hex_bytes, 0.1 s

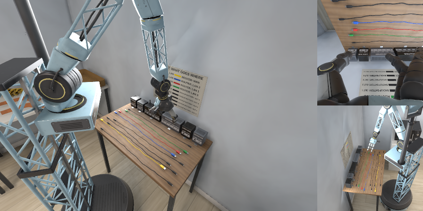R 82 584 750, 21 96 21, -71 0 70, 96, tips 0 -64 176, 30 124 158, 0 55 178, -30 124 158. Base. Camera 881, 3 55 83, 100 -5 0

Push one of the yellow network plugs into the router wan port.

85E8488A07EA7DE7C06078007DA7F58008127EB80089E80D8008137EB800800800
